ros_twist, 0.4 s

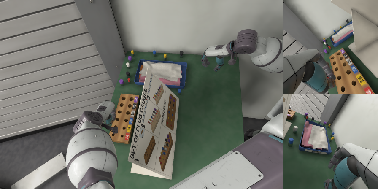R 442 -101 88, 0 -1 -100, 100 9 0, 36, tips 21 29 154, 30 86 154, 6 86 154. L 601 487 99, 9 2 -100, -64 77 -5, 0, tips 22 -47 153, 30 -60 153, 6 -71 155. Base. Camera 122 564 945, 47 -27 -84, -68 -72 -14

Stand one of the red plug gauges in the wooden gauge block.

right_twist: {linear: {x: 0.000, y: 0.000, z: 0.000}, angular: {x: 0.00, y: 0.00, z: 0.00}}
right_gripper: {position: 0.036}
right_thumb: {thumb_x: 0.000, thumb_y: 0.000, thumb_z: 0.000}
right_index: {index_x: 0.000, index_y: 0.000, index_z: 0.000}
right_middle: {middle_x: 0.000, middle_y: 0.000, middle_z: 0.000}
left_twist: {linear: {x: -0.101, y: 0.101, z: -0.024}, angular: {x: 0.01, y: -0.01, z: -0.08}}
left_gripper: {position: 0.000}
left_thumb: {thumb_x: 0.000, thumb_y: 0.004, thumb_z: 0.000}
left_index: {index_x: 0.000, index_y: 0.000, index_z: 0.001}
left_middle: {middle_x: -0.001, middle_y: 0.000, middle_z: -0.001}
cmd_vel: {linear: {x: 0.000, y: 0.000}, angular: {z: 0.000}}
